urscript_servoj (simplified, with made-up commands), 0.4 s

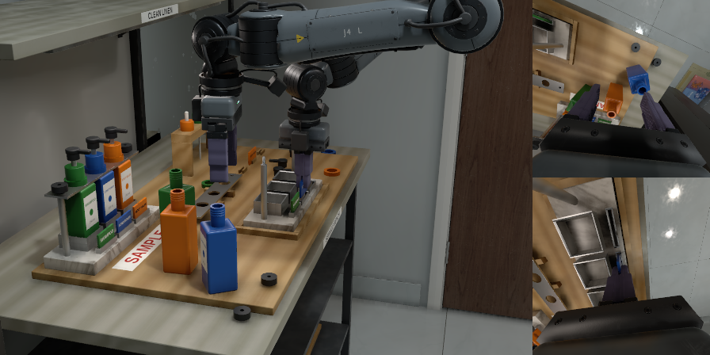R joints -15 14 -45 89 1 -69 -45, 202 -70 83, 0 0 -100, -100 -1 0, 3. L joints -29 -1 3 117 -16 -87 23, 259 240 211, 0 0 -100, -18 98 0, 72. Torso joints 785. Base. Camera -126 1246 580, 28 -90 -34, -96 -30 0
right: servoj([-0.2538, 0.2477, -0.7827, 1.5605, 0.0189, -1.2064, -0.7844])
right: rq_move(248)
left: servoj([-0.5085, -0.0181, 0.0552, 2.0367, -0.2861, -1.5265, 0.4065])
left: rq_move(58)
set_torso([0.785])
set_base([0.000, 0.000, 0.0000])

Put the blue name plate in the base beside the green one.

right: servoj([-0.2465, 0.2407, -0.7840, 1.5293, 0.0175, -1.1848, -0.7834])
right: rq_move(255)
left: servoj([-0.5085, -0.0189, 0.0558, 2.0368, -0.2863, -1.5267, 0.4058])
